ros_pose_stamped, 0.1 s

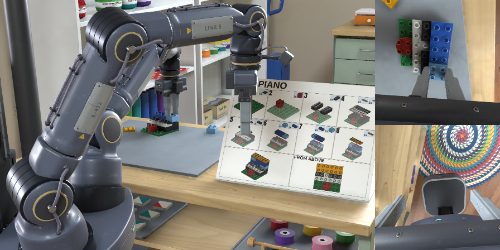R 440 41 257, 0 0 -100, 0 -100 0, 110. L 151 780 76, 0 0 -100, 61 79 0, 25. Base. Camera 494 -1295 642, -13 95 -28, 99 13 -3
right_pose: {position: {x: 0.4399, y: 0.0406, z: 0.2575}, orientation: {x: 1.000, y: -0.001, z: 0.001, w: 0.001}}
right_gripper: {position: 0.1100}
left_pose: {position: {x: 0.1508, y: 0.7801, z: 0.0760}, orientation: {x: 0.323, y: 0.946, z: 0.001, w: 0.000}}
left_gripper: {position: 0.0245}
base: {forward: 0.0000, left: 0.0000, turn_left: 0.000}

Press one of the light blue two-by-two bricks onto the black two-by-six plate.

right_pose: {position: {x: 0.4400, y: 0.0404, z: 0.2574}, orientation: {x: 1.000, y: -0.001, z: 0.001, w: 0.001}}
left_pose: {position: {x: 0.1506, y: 0.7799, z: 0.0718}, orientation: {x: 0.323, y: 0.946, z: 0.001, w: 0.000}}
left_gripper: {position: 0.0000}
base: {forward: 0.0000, left: 0.0000, turn_left: -0.001}
